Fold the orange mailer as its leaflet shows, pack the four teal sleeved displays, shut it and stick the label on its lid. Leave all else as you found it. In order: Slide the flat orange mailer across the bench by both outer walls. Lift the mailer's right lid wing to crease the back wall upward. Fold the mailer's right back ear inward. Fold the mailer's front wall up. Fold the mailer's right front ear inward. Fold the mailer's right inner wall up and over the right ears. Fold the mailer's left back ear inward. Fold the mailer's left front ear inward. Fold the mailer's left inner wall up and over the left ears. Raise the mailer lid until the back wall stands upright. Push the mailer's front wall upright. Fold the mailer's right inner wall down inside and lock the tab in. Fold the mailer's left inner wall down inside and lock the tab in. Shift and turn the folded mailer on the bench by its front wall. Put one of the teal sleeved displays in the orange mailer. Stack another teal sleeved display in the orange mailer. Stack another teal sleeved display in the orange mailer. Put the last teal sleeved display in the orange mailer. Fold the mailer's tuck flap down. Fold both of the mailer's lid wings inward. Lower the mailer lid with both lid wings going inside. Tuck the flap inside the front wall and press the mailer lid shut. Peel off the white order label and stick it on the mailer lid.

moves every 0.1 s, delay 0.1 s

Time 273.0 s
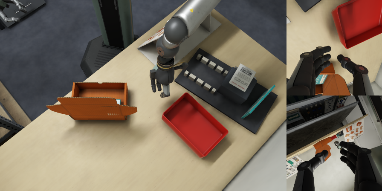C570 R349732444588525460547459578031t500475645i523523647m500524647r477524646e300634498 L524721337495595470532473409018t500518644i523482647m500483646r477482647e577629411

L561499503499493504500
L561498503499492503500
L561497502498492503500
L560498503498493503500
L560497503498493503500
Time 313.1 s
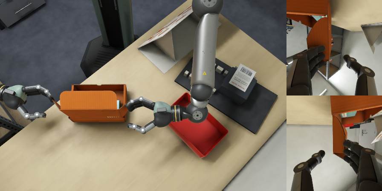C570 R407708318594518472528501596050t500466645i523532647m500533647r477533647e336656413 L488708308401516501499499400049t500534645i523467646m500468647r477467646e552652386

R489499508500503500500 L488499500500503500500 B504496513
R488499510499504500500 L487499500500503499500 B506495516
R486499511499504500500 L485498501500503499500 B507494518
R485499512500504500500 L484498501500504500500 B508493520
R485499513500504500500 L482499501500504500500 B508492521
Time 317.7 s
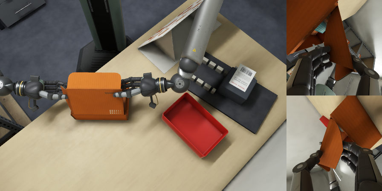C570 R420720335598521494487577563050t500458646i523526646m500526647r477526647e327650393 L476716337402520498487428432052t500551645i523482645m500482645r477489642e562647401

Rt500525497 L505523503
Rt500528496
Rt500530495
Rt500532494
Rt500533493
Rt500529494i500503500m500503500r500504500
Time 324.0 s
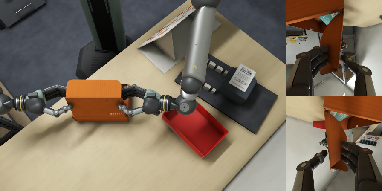C570 R427712324597521511485522596036t500472645i523526647m500526646r477526647e338652387 L480710324403521515480478405035t500527645i523475646m500474646r477474647e551647390

R499503513488500500500 L499505513488499500500
R499505515485501500500 L498506515484499500500r500499500
R499507516483501500500 L499508516483499500500
R499508515483501499500 L500509515483499500500
R499510514483501499500 L500511514483499500500m500500499
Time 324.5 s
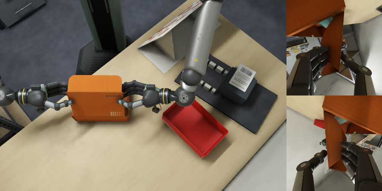C570 R427716331597523503486549586037t500472645i523526647m500526646r477526647e331649390 L480714332403523508482451415036t500528645i523475646m500474647r477474647e558646396

R498511514484501499500r500499499 L501511513483499500500
R498511513484500500500t500502499 L501512512483500500500
R497512512484500500500 L502512511483500500500
R497509509486500500500 L501510509485500499500t500499499
R498507507489500500500t500503499 L501508508489500499500r500501499
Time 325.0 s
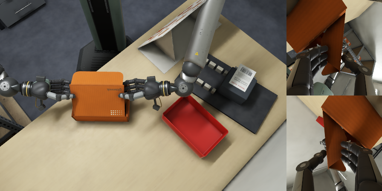C570 R427721336597523496486571569038t500471645i523526647m500526646r477526647e329650392 L481720337403523501483430431036t500528645i523475646m500474646r477473647e561646401

R499503504494500500500i500499500 L500503504494500500500
R499501503t500506499i500497500m500498500r500497500 L500501503
Rt500510497i500495499m500496499r500495499 Lr500501500
Rt500511497 L499499501t500497499
Rt500509498 Lt500494499i500502500m500502500r500502500
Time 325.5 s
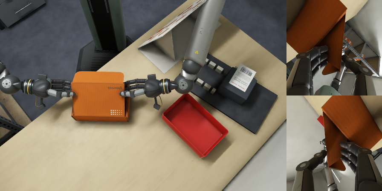C570 R427723337597523495486576564032t500473644i523522646m500523646r477525646e328650392 L481722338403523499483424437037t500528645i523475646m500474646r477473646e562647401

Rt500507499 Lt500490497i500504499m500505499r500504499
Rt500505499m500500501r500497500 Li500505499r500505499
Rt500502500i500501501r500498500 Lt500492498
R497499501t500501500m500501501r500499500 Lt500496499i500501500m500502500r500503499
R492499501i500502500m500501500 Lt500498500i500499501m500501500r500502500
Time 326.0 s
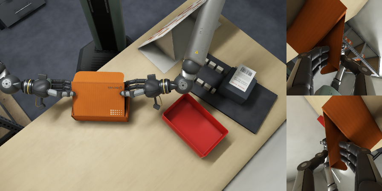C570 R426723338597523495485576564031t500474645i523522646m500523646r477525646e328650392 L481722338403523499483425437030t500524644i523479645m500476646r477474646e562647401

R486497501t500501500i500501500 Lt500500501i500498501
R482494502502501499500i500499500m500499500r500499500
R484492502505502499500t500499500i500499500m500499500r500501500 Lm500500501r500501500
R490493503511504499500t500496500i500504500m500503500r500504500 Lt500499500i500499500m500499501
R495494502515505499500t500497500i500504500r500503500 Lt500500499
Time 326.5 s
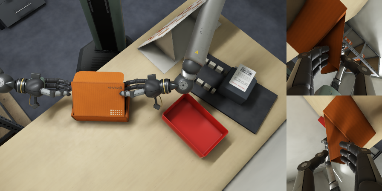C570 R419721338597523494488572568030t500475645i523522646m500523646r477524646e323648396 L481721338403523499483425437031t500526645i523478646m500477646r477475646e562647401

R498494503517505499500t500494500i500507500m500507500r500506500 Li500499500
R498493503518505499500t500498500i500503500m500503500r500502500
R499492503517505499500t500495500i500505500m500505500r500504500 Lt500499500
R499492503517506499500t500498500i500503500m500502500r500502500
R499491503517506498500t500494500i500506500m500505500r500505500
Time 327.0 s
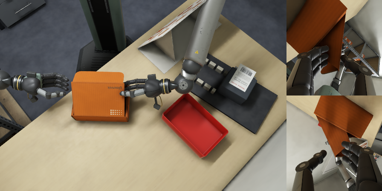C570 R418717339597522491497546589042t500469645i523529646m500529646r477530646e319647399 L481721338403523499483425437032t500526644i523477646m500476646r477475646e562647401

R499492503517505498500t500498500i500502500m500502500r500502500
R500492503517505499500t500495500i500505500m500505500r500505500
R499492503517505499500t500498500i500502500m500502500r500502500
R499492503517505499500t500494500i500505500m500505500r500505500
R499492503517506499500t500497500i500502500m500502500r500502500
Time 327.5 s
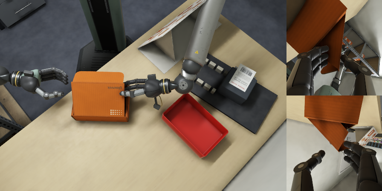C570 R418713340597523488509512599052t500464645i523535646m500534646r477535646e315647402 L481721338403523499483425437032t500526645i523477646m500476647r477475646e562647401

R499491503517506499500t500495500i500505500m500505500r500505500
R499492503517505498500t500498500i500502500m500502500r500502500
R500493502517505498500t500495500i500505500m500505500r500505500e498497501
R500493503517505499500t500498500i500502500m500502500r500502500e498497501
R501493503517505499500t500495500i500505500m500505500r500505500e497499503
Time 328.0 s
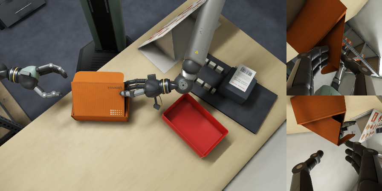C570 R418709341596523486519482597061t500460645i523539646m500539646r477539646e312645405 L481721338403523499483425437032t500526645i523477646m500476647r477475646e562647401

R505495503515506499500t500498500i500502500m500502500r500501500e499502502
R512495503511507499500t500496500i500503500m500504500r500503500e501502500
R519496502506507500500m500502500r500501500
R525498502503507500500t500498500
R526500503501506500500
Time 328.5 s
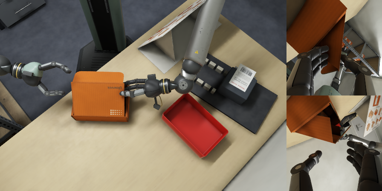C570 R425707342595525479529462588069t500456645i523542646m500543646r477542646e313647405 L481721338403523499483425437032t500526645i523477646m500476647r477475646e562647401

R520500502500504501500
R513500501500503501500
hold
hold
R499499501
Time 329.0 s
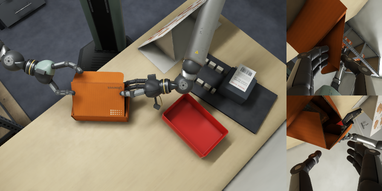C570 R433708342593526474535461585069t500456645i523543646m500543646r477542646e315649403 L481721338403523499483425437033t500526645i523477646m500476647r477475646e562647401

hold
R500500502499501500500t500501500i500499500m500499500r500499500
R499502503497501500500t500505500i500497500m500497500r500497500
R499504504496501501500t500503500
R499505506495501502500t500503500i500498500m500498500r500498500
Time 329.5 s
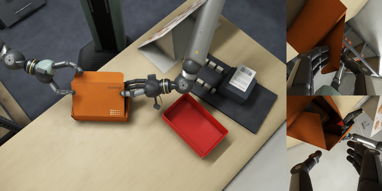C570 R433709343592526472536465586065t500458645i523541646m500541646r477541646e315650404 L481721338403523499483425437033t500526645i523477646m500476647r477475646e562647401

R499506507494502503500t500509499i500495500m500495500r500495500
R499507507493502503500t500502500i500498500m500498500r500498500
R500507506492502502500t500504500i500495500m500495500r500495500 L501499501
R500508505490503502500t500503500i500498500m500498500r500498500 L507497500
R500507505488503503500t500508499i500496500m500496500r500496500 L513494498t500499500
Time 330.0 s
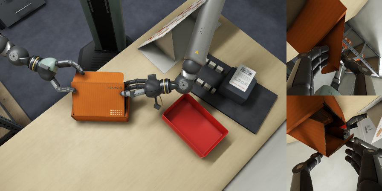C570 R433713345589526463542482589055t500464645i523537646m500536646r477536646e314653406 L483721338403523499483425437033t500526645i523477646m500475647r477475647e562647402

R500507504486503504500t500515497i500493499m500493499r500493499e503508500 L518491496t500501500i500498500m500499500r500499500
R500507503484504504500t500521494i500489498m500490498r500490498e504510500 L520489496500499501500t500497500i500501500m500502500r500502500
R500508502483504503500t500518495e505514502 L520488496502498502500t500492498i500504499m500504499r500505499
R500505502488503502500t500516496i500486498m500490499r500490499e505512502 L512490498503499501500t500499500i500501500m500502500r500501500
Rt500507500i500490499m500494500r500494500e503505500 Lt500498500i500501500m500502500r500501500
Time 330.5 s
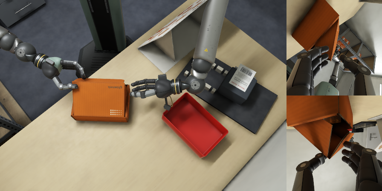C570 R433716346586521453547506588028t500480641i523531646m500526645r477526645e316658407 L492716335402522498485426434026t500522644i523478646m500478646r477477646e564645404

Rt500501502i500492500m500497501r500497501 L499498500500500500500t500502501m500499500
Rt500498502m500499501r500499501 Li500499500
Rt500497502
R500499501i500494500
Rt500499501
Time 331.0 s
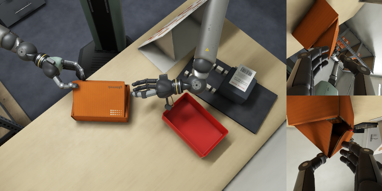C570 R433716346585521452548506588025t500480643i523527646m500523646r477522646e316658407 L492716335402522498485426434029t500523645i523477646m500477646r477477646e564645404

Rt500501500r500499500
Rt500502500i500495499m500499500 Lm500501500
hold
R499500500t500501500
R499501500498500500500t500499500i500496499m500501500r500501500 L501498501
R498503500495501500500i500497499 L503496500502499501500
R498506501490503500500t500500501i500499500m500501500r500501500 L507490497507497504500
R499509501486504500500t500501500i500501500 L509484496512495507500
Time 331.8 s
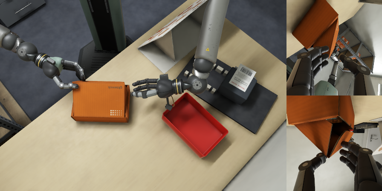C570 R433718346584517449549513586027t500478644i523526647m500523646r477522646e316660408 L494714334402519497488429431028t500524645i523477646m500478646r477477646e565646405

R500511503483504500500t500499500i500501500 L509481496515494508500
R501513504483504499500i500501500m500501500r500501500 L508480495516494509500
R500514506488503499500t500498500i500501500m500502500r500502500 L508480495515493509500
R500512507496502500500 L507480495515493508500
R500507507505500502500t500496499i500503500m500504500r500504500 L507480495515494508500
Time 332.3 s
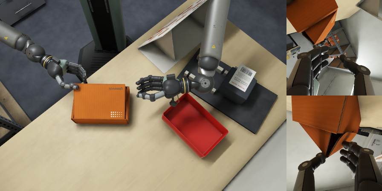C570 R433723347582506443553531579029t500477644i523529647m500524646r477523646e321671410 L498705331401508490505449414028t500524645i523477646m500478646r477477646e568650412

R500503507512499504500t500489500i500508500m500508501r500508501 L507480495515494509500
R500500506516498505500t500485500i500510500m500510501r500510501e492479492 L507480495515493509500
R499500506517497505500t500486500i500510500m500507501e492477491 L507480495515493508500
R499500505516497505500t500489500i500503500e494479492 L507479495515494508500
R499501506516498505500t500492500i500499500e496480492 L507479495515494509500
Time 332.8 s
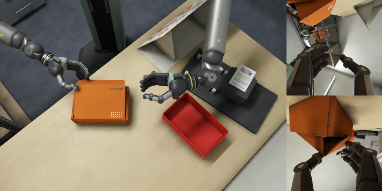C570 R434725350582525449549514586053t500463645i523539647m500533647r477533647e317661407 L503694327402498479521478405028t500524645i523477646m500478646r477477646e571651419

R499501505516498505500t500495500i500496500m500501500 L507479495515493509500
R499502504515498505500t500498500i500496500 L507480496515493508500
R499504504510499505500t500501500 L507480496515494508500
R499506504505499505500t500502500i500498500 L507479495515494509500
R499508504503499504500t500504500 L506479495515493509500
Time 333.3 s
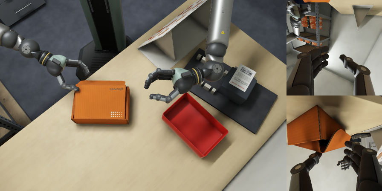C570 R434727352580543459546497589059t500457645i523536647m500534647r477534647e317654404 L507683324406491466533511406028t500524645i523477646m500478646r477477646e574650426

R499509504502500504500t500505500 L507479496515493508500
R500509504502500505500t500506500 L507479496514494508500
R500508504502500505500t500506500 L507479496514494508500
R500507503502500503500t500507500 L505484497512495507500
R500507504502500502500t500507500 L504488498508496505500
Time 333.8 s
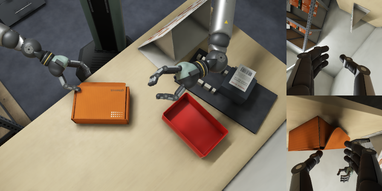C570 R434731353577551461547498588057t500460645i523535647m500534647r477534647e318653402 L512672320413490452540541418028t500524645i523477646m500478646r477477646e577645431

Rt500508500 L501494499504498502500
R500506504503500501500t500508500 L500497500
Rt500509500 L499498500500500500500
hold
L499500501501500500500t500499500i500501500m500501500r500501500
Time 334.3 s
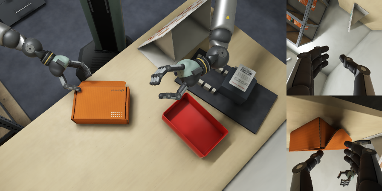C570 R434731353575552460547499588055t500461645i523535647m500534647r477534647e318653402 L512670320414490449541547422028t500524645i523477646m500478646r477477646e577644432

R500504503502499498500 L497505503504500499500t500498499i500501500
R500501502501498496500m500501500r500501500 L494511505509501497500t500494498i500502499m500503499r500503499
R500497500500498495500 L492516507513502496500t500499500i500499500m500499500r500499500
R500493497500499494500t500506499i500501500r500502500 L491519507516502495500t500497499i500501500m500502500r500501500
R500489495498499493500t500503499m500501500r500501500 L490520508517502494500t500502501i500500501m500499501
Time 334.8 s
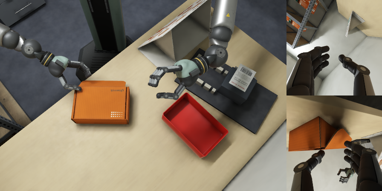C570 R434731353578548461546498589050t500467645i523535647m500535647r477535647e318654403 L510676321413501450542557429024t500521644i523478646m500479646r477478646e578641433

R498488495498499492500i500499500m500499500r500499500 L490521508518502494500t500502501
R497486493502499491500t500497500i500502500m500502500r500502500 L490521508518502494500
R498484492507498490500t500498500i500499500m500499500r500499500 L490521508517502494500
R498484493509498489500t500493501i500503500m500503500r500503500 L490521507517502494500
R498484493509498489500t500496501i500499500m500499500r500499500 L489521507518502494500
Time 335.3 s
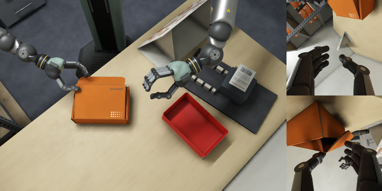C570 R433723349586536465542487590050t500468644i523536647m500535647r477535647e316654405 L505689325413526458547572449026t500522645i523478647m500479647r477479646e577640430

R498484493509498489500t500492500i500503500m500503500r500503500e501498498 L489521507518502494500
R498484492508498491500t500497500i500500499m500501500r500501500 L489521507518502494500
R499484491507499494500t500495500i500504500m500504500r500504500 L490521507517502494500
R499484490506499496500t500498500i500501500m500501500r500501500 L489521507517502494500
R499485490506499497500t500495500i500504500m500504500r500504500 L489521507518502494500
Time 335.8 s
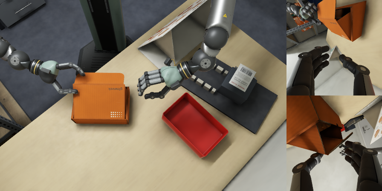C570 R433715344592526472536467587059t500461645i523538647m500538647r477538647e316652404 L500702329416548474554579472026t500522645i523478647m500479647r477479646e574644421

R499486490505500498500t500498500i500501500m500501500r500501500 L489521507518502494500
R499488492504500499500t500496500i500503500m500504500r500503500 L489522506517502494500
R499491495503499499500 L489521506517502494500
Rt500498500r500502500 L490522506514502495500e483505473
Rm500501500 L490524505510501496500e485506478
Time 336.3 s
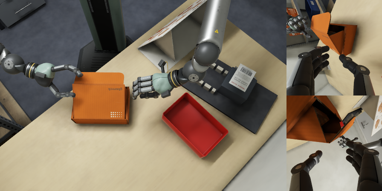C570 R433709339593526475534459585067t500457645i523541647m500541647r477541647e316650402 L494714332422562495562578496026t500522645i523478647m500479647r477479646e565648407

Ri500501500 L490525503e488510485
L491525502501500499500
L492521502
L494515501500500500500
hold
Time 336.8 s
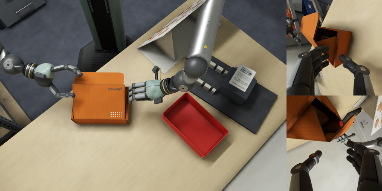C570 R433709340593526475534459585067t500457645i523542647m500542647r477541647e316650403 L490727333423564500564577500026t500522645i523478647m500479647r477479646e561653403

L499501501
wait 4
L500499501
hold
hold
hold
R499501504497500501500t500498500i500502500m500502500r500502500 L499503502
